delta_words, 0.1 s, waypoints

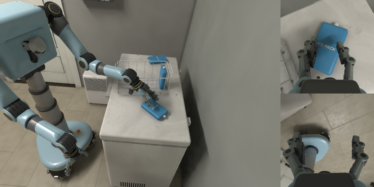R -301 943 419, -1 100 1, -46 0 -89, 104. L 124 756 726, 67 71 -20, -42 14 -90, 47. Camera 1682, 4 68 73, 100 -5 0

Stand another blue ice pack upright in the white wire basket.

R right 0 tipright 1 L right 3 down 6 away 1
